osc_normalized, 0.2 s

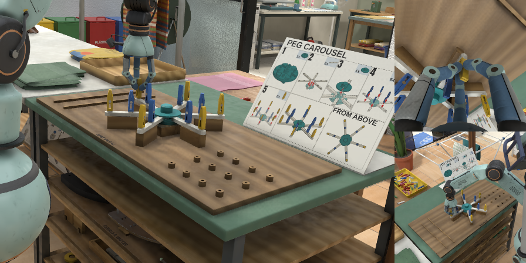R 495 293 943, 1 1 -100, 100 2 1, 7, tips 0 -4 145, 12 7 145, -14 7 146. Base. Camera -295 -907 1302, 62 71 -32, 77 -63 8

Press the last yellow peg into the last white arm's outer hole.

[0.008, -0.002, 0.003, 0.000, 0.000, 0.000, 0.99, 0.000, 0.000, 0.000, 0.000, 0.000, 0.000, 0.000, 0.000, 0.000, 0.000, 0.000, 0.000]
